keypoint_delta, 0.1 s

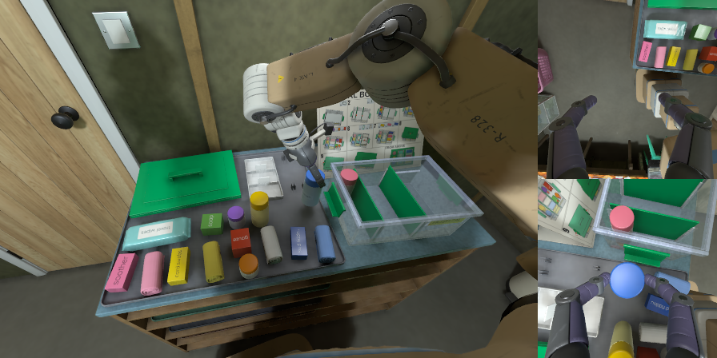R 129 431 432, 44 89 14, 29 1 -96, 45, tips 0 -31 146, 0 30 146. L -441 215 141, 0 100 0, 95 0 31, 91, tips 0 54 146, 0 -53 147. Base. Head -18 46. Camera 599, 0 72 69, 100 0 0

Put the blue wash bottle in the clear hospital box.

R504455500505502483491503510t500511497i500483496 L500500500504500501495500498t500501500i500500500 B500500500 E500500
